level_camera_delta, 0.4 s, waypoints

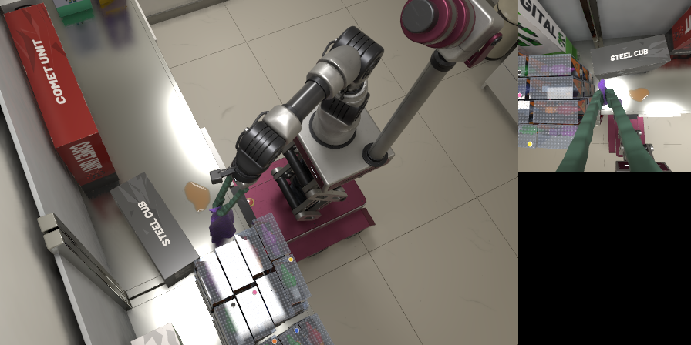R 16 1140 394, -30 93 -22, -59 0 81, 2. Camera 1837, 9 91 39, 100 -10 0

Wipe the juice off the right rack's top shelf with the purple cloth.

R488536519500500500499
